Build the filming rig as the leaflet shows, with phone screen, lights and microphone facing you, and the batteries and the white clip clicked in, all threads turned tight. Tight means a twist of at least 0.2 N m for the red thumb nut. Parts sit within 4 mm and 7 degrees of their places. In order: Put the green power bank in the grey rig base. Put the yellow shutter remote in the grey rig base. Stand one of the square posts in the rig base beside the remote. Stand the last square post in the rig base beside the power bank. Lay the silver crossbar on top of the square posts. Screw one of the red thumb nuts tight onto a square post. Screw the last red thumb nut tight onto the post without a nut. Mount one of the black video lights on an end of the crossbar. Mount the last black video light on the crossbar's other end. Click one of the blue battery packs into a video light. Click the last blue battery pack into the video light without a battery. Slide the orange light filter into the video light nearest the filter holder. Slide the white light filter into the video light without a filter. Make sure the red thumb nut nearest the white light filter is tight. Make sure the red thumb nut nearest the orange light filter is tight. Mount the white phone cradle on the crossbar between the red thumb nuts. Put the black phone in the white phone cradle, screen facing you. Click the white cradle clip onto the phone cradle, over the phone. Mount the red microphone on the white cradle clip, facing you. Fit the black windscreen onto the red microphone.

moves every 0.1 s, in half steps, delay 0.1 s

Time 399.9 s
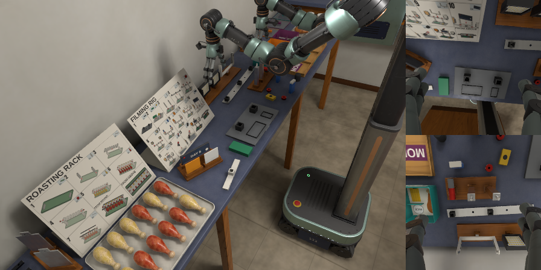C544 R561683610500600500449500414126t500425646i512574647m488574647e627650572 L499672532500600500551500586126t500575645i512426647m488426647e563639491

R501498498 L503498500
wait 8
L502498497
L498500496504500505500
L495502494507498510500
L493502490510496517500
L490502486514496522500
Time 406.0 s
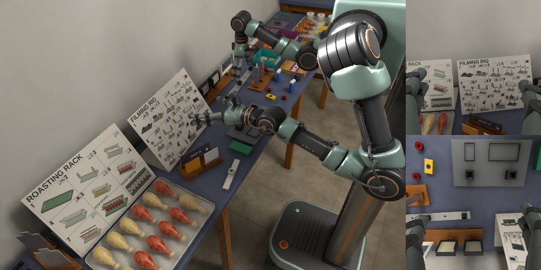C544 R526683541500600500449500414126t500425646i512574647m488574647e589650500 L487651434419518556558511580126t500575645i512426647m488426647e595650350

B496570500
B496567500
B497564500
B497559500
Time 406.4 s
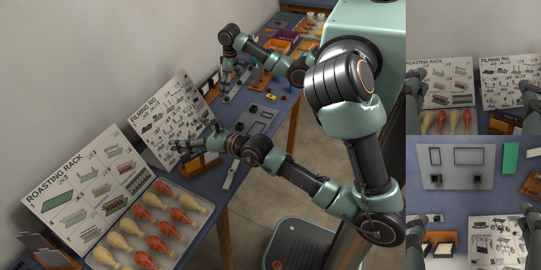C544 R512683514500600500449500414126t500425646i512574647m488574647e576650474 L473651407419518556558511580126t500575645i512426647m488426647e582650324

B497555500
B497549500
B498543500
L505496503 B498536499
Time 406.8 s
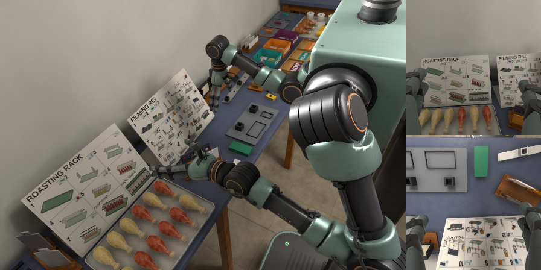C544 R501683493500600500449500414126t500425646i512574647m488574647e566650455 L462651386419518556558511580126t500575645i512426647m488426647e572650305

B498530499
B499522500
B500514501
B500508500
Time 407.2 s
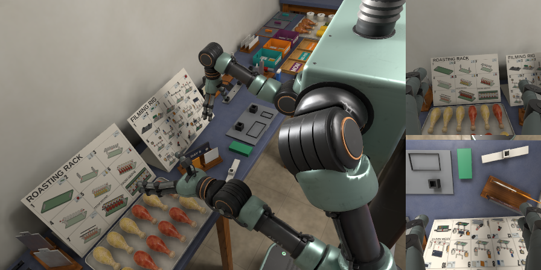C544 R496683483500600500449500414126t500425646i512574647m488574647e561650445 L457651376419518556558511580126t500575645i512426647m488426647e567650296

hold
hold
hold
hold
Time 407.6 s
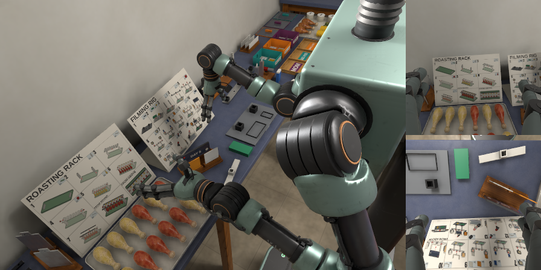C544 R496683483500600500449500414126t500425646i512574647m488574647e561650445 L457651376419518556558511580126t500575645i512426647m488426647e567650295

hold
R508512496500514500500t500501500i500499500m500499500
R518530495500530500500t500505500i500495500m500495500
R531552495500542500500
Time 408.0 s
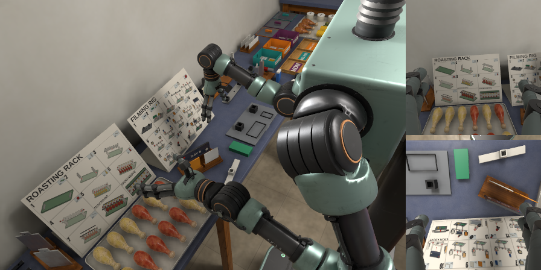C544 R497685482500600500443500418126t500426646i512573647m488573647e563652444 L456651376419518556558511580126t500575645i512426647m488426647e567650295

R538566495500548500500t500504500i500496500m500496500
R543574494500554500500t500504500i500496500m500496500
R540570492502554501500i500496500m500496500
R537564492502554501500t500503500
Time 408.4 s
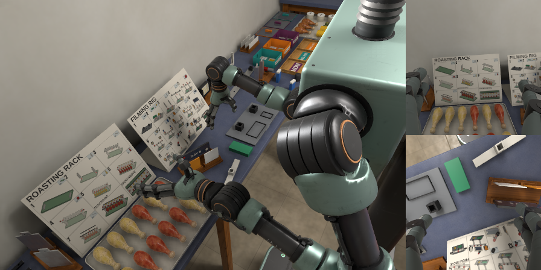C544 R504699481501600500417500444117t500432646i512566647m488566647e573656441 L457651376419518556558511580126t500575645i512426647m488426647e567650295

R535558493500556500500t500509502i500493501m500493501
R531550495500556500500t500501500i500500499m500500499
R528546495500554500500t500508501i500493501m500493501
R526544494500556500500t500497498i500503499m500503499
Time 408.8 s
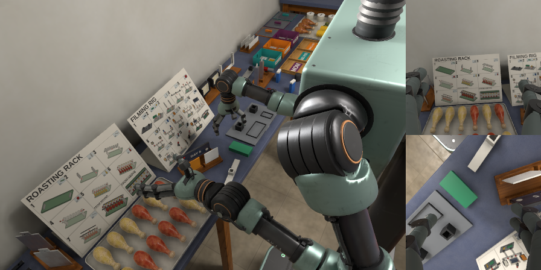C544 R511712480500600500402500481107t500437647i512562647m488562647e580659439 L457651376419518556558511580126t500575645i512426647m488426647e567650295

R525542496502556501500t500496499
R525546496502556501500
R525550496500554500500
R523552495500550500500
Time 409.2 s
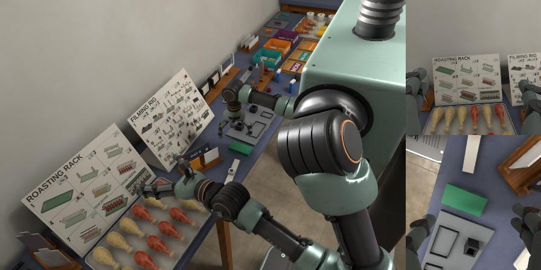C544 R516722479500600500403500522112t500435646i512564647m488564647e585660438 L457651376419518556558511580126t500575645i512426647m488426647e567650295

R522550493499544502500
R516538494500534503500
R511528495502524501500
R507512497500512500500
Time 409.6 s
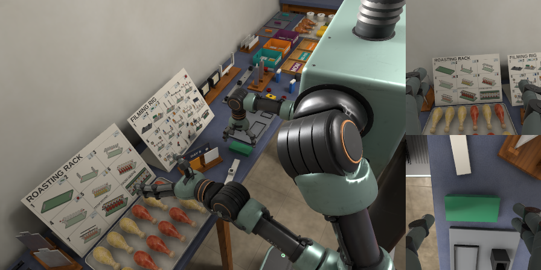C544 R520732478500600500414500550113t500434646i512564646m488564646e588661438 L457651376419518556558511580126t500575645i512426647m488426647e567650295

R503502500500504500500
hold
hold
hold
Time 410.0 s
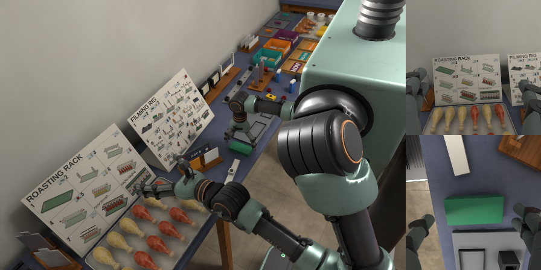C544 R520733478500600500415500553113t500434646i512564646m488564646e588661438 L457651376419518556558511580126t500575645i512426647m488426647e567650295

hold
R501496498
hold
R504496498
hold
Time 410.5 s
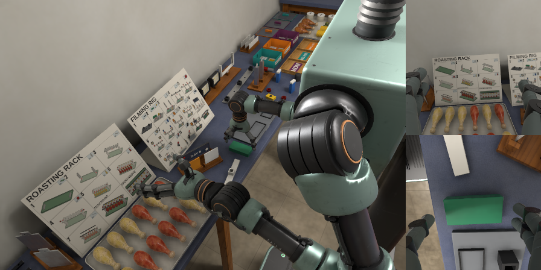C544 R520733478500600500415500553113t500434646i512564646m488564646e588661438 L457651376419518556558511580126t500575645i512426647m488426647e567650295

R503498500
hold
R502504501
R502516504
R502526504
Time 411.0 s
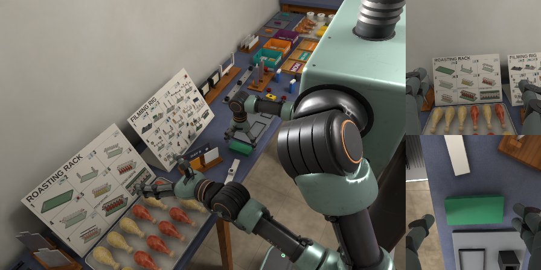C544 R520734478500600500415500553113t500434646i512564646m488564646e587661438 L457651376419518556558511580126t500575645i512426647m488426647e567650295

R503530502
R503526500t500509500i500491500m500491500
R503520500t500507501i500497501m500497501
R501510498t500517502i500487502m500487502
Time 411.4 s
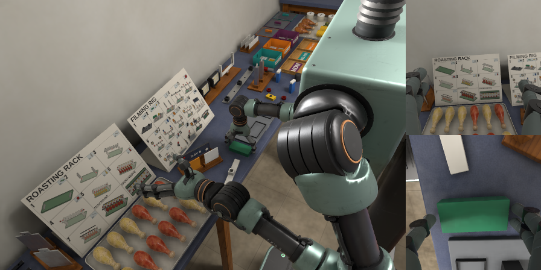C544 R521740478500600500415500553102t500440646i512559647m488559647e586660439 L457651376419518556558511580126t500575645i512426647m488426647e567650295

Rt500503500i500495500m500495500
Rt500497499i500502499m500502499
Rt500511501i500491501m500491501
Rt500529500i500479501m500479501
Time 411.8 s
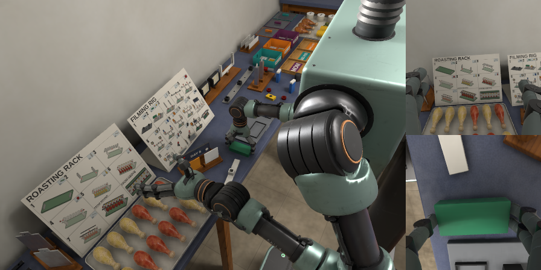C544 R520741478500600500415500553097t500443646i512557647m488557647e586660439 L457651376419518556558511580126t500575645i512426647m488426647e567650295

Rt500540496i500468499m500468499
R503500500
Rt500542493i500465497m500465497
hold
Rt500540494i500466497m500466497
Rt500537495i500468498m500468498
Rt500534496i500472498m500472498
Rt500530498i500475499m500475499
Rt500527499i500478500m500478500
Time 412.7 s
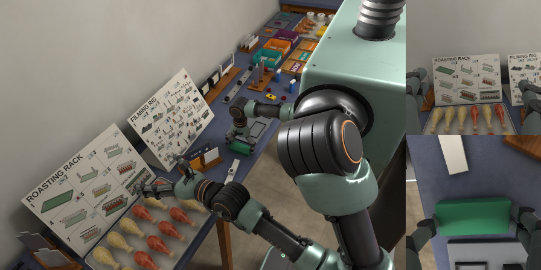C544 R520741478500600500415500553093t500444646i512555647m488555647e586660439 L457651376419518556558511580126t500575645i512426647m488426647e567650295

R502496501500502500500t500522500i500482500m500482500
R502488501500506500500t500520500i500484500m500484500
R503478502500514500500t500519500i500485500m500485500
R509472504500528500500t500520500i500484500m500484500
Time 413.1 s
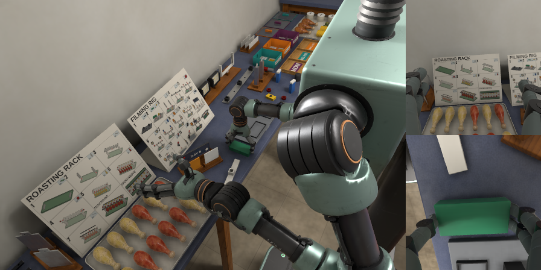C544 R521739479500600500418500558094t500444646i512555647m488555647e587660439 L457651376419518556558511580126t500575645i512426647m488426647e567650295

R514472508500540500500t500522500i500482500m500482500
R518470513500550500500t500523499
R521470519501556498500
R524472525501558498500
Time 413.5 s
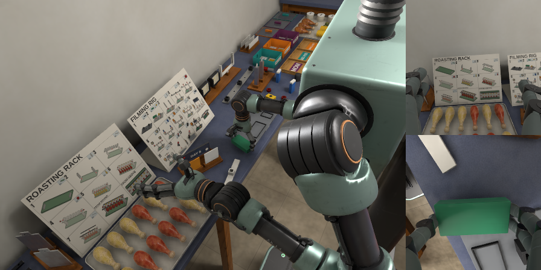C544 R524733482501600501444500583094t500444646i512555647m488555647e591661441 L457651376419518556558511580126t500575645i512426647m488426647e567650295

R528474527500558500500
R530478531500558500500
R531482536500558500500
R533488543500560500500
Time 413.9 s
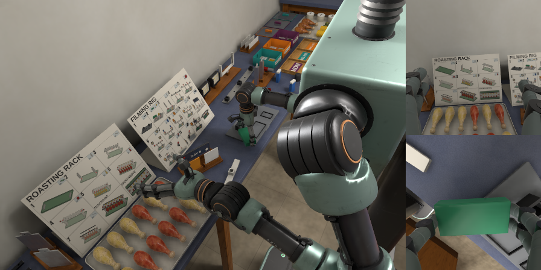C544 R530729489501600500484500599094t500444646i512555647m488555647e596660447 L457651376419518556558511580126t500575645i512426647m488426647e567650295

R535496547500558500500
R537504551500558500500
R538510554499558502500t500522500
R535516551500554503500
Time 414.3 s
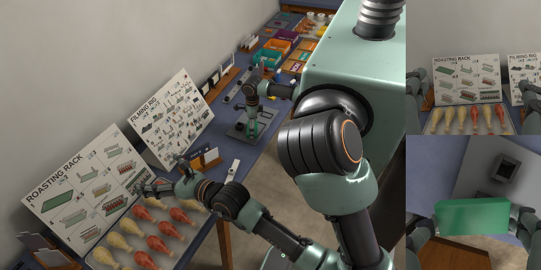C544 R538730500501600499528501596094t500444646i512555647m488555647e602657456 L457651376419518556558511580126t500575645i512426647m488426647e567650295

R531520546502548501500
R521518532500538500500
R510510517500526500500
R505504506501514498500
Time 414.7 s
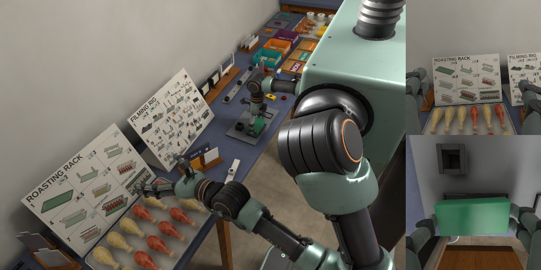C544 R542734508500600499554501584094t500444646i512555647m488555647e603656461 L457651376419518556558511580126t500575645i512426647m488426647e567650295

hold
hold
R502496497502500501500
hold
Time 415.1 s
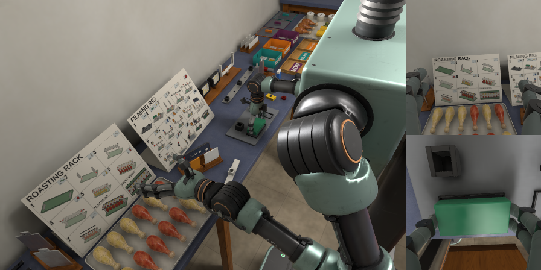C544 R542734508500600499556500583094t500444646i512555647m488555647e603656461 L457651376419518556558511580126t500575645i512426647m488426647e567650295

hold
hold
R501500498
R500504497
R500506497
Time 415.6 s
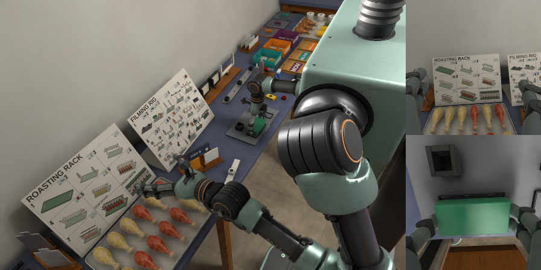C544 R542735508500600500556500583094t500444646i512555647m488555647e603656461 L457651376419518556558511580126t500575645i512426647m488426647e567650295

R501506498
R501506498
R501506498
R501506498
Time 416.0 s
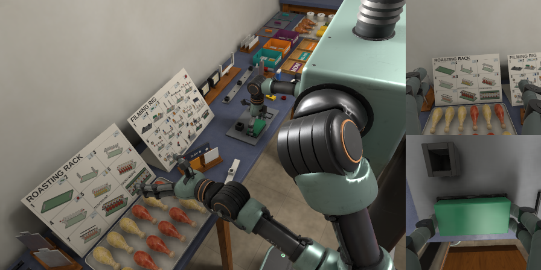C544 R542737508500600500556500583094t500444646i512555647m488555647e602656460 L457651376419518556558511580126t500575645i512426647m488426647e567650295

R501506498
hold
R501496498t500520500i500485500m500485500
hold
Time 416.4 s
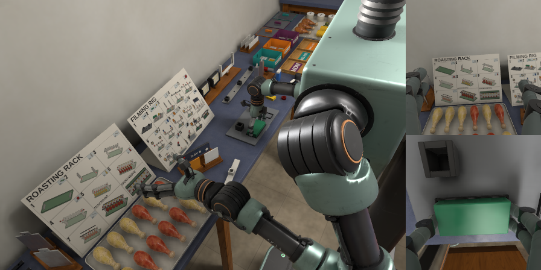C544 R542738508500600500556500583094t500444646i512555647m488555647e601656460 L457651376419518556558511580126t500575645i512426647m488426647e567650295

hold
hold
hold
hold
R501498498t500515501i500488501m500488501
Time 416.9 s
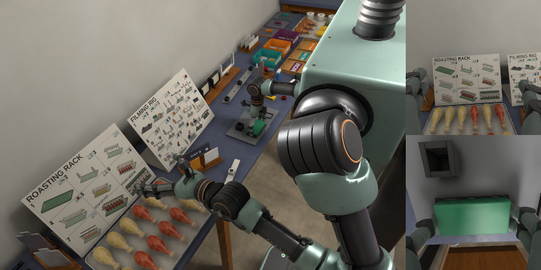C544 R542738508500600500556500583096t500443646i512556646m488556646e601656460 L457651376419518556558511580126t500575645i512426647m488426647e567650295

Rt500505500i500496500m500496500
Rt500499500i500501500m500501500
Rt500498500i500502500m500502500
Rt500497500i500503500m500503500
Rt500497500i500504500m500504500
Rt500495500i500505500m500505500
hold
Rt500498500
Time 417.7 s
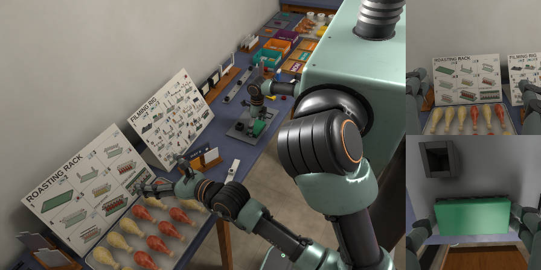C544 R542738508500600500556500583107t500437646i512561647m488561647e601656460 L457651376419518556558511580126t500575645i512426647m488426647e567650295

hold
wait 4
R501496498
R503480500
R503464502499502502500t500506500i500496500m500496500
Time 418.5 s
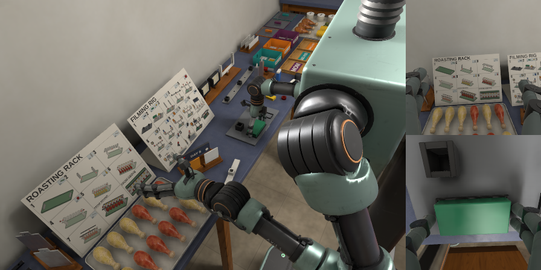C544 R542736508500600500556500583109t500436646i512562647m488562647e602656460 L457651376419518556558511580126t500575645i512426647m488426647e567650295

R506460519495510507500t500514500i500488500m500488500
R509464536493516510500i500488500m500488500
R508478527i500488500m500488500
R503492510t500504500i500488500m500488500
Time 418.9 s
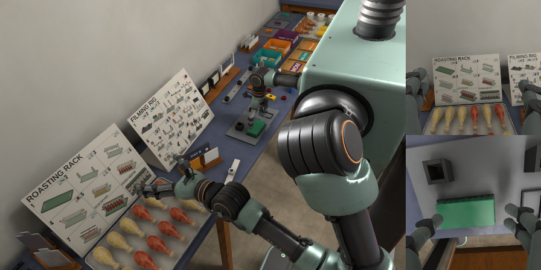C544 R543730513495600497562505579084t500449646i512550647m488550647e606653466 L457650376419518556558511580126t500575645i512426647m488426647e567650295

Rt500503500i500488500m500488500
R500498497500500500500t500506500i500488500m500488500
Rt500508500i500488500m500488500
Rt500509500i500495500m500495500 B500498500
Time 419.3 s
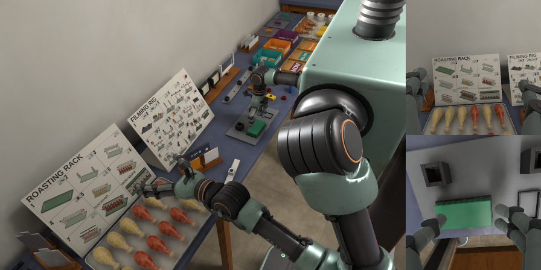C544 R543730513495600496562506578063t500455646i512535647m488535647e606653466 L457651376419518556558511580126t500575645i512426647m488426647e567650295

Rt500509500i500495500m500495500 B501491500
Rt500512500i500496500m500496500 B502479500
Rt500505499i500494499m500494499 B503465500
Rt500501500i500499500m500499500 B504453500
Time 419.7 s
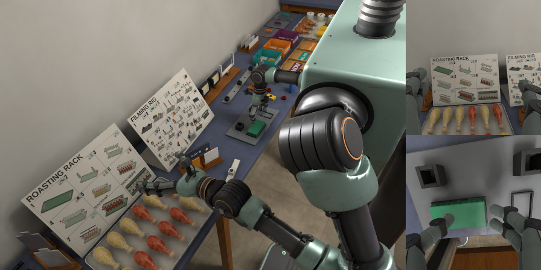C544 R546729519496600497562505579046t500466645i512529646m488529647e609653474 L459651381419518556559510580126t500575645i512426647m488426647e570650303

Rt500504499i500497499m500497499 B504445500
Rt500518496i500489497m500488497 B505440499
Rt500503500i500501500m500501500 B505438499
B505439500
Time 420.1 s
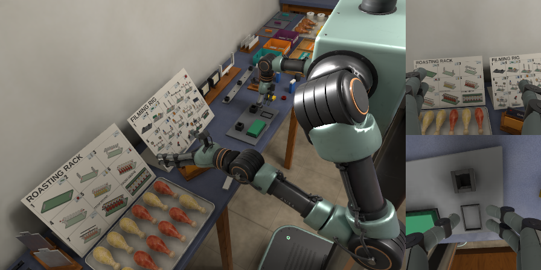C544 R558730544495600496562506578030t500476643i512523645m488523645e621653497 L472650407419518556559511580126t500575645i512426647m488426647e581650326

B505444500
Rm500503501 B505450500
B504460500
B502473500
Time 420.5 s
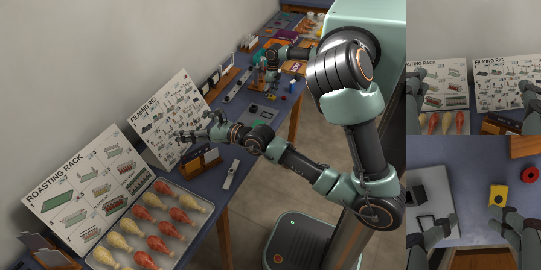C544 R568730564495600496562506578042t500470645i512529646m488530647e630653516 L481650427419518556558511580126t500575645i512426647m488426647e590650345

B501486499
hold
hold
hold
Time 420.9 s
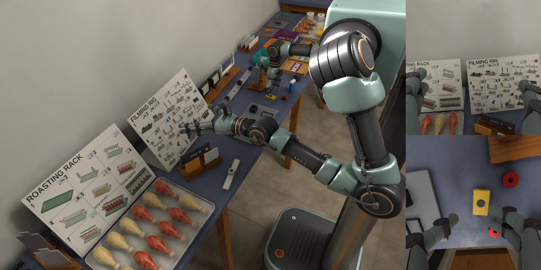C544 R569729566495600496562506578043t500470645i512529646m488530647e632653519 L482651429419518556559511580126t500575645i512426647m488426647e591650348

hold
hold
hold
hold
